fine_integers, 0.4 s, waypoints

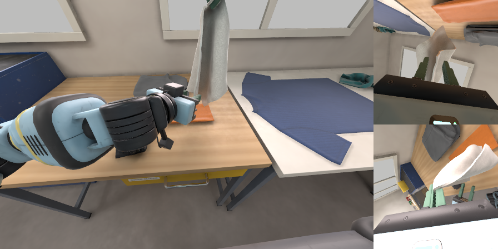R 622 -111 1206, 37 61 -70, -35 -61 -71, 3. L 534 -51 1007, 77 -56 -31, 59 81 1, 35. Base. Head -6 46. Camera 225 -8 1210, 69 -7 -72, -10 -99 0
62188,-11092,120610,-22846,6178,-2712,298,53429,-5123,100747,5929,18092,-4241,3514,0,0,0,-1007,7974

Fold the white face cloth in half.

62168,-11085,120651,-22826,6200,-2701,0,56665,-7279,99496,5948,18083,-4244,3514,-2,0,-1,-996,7954
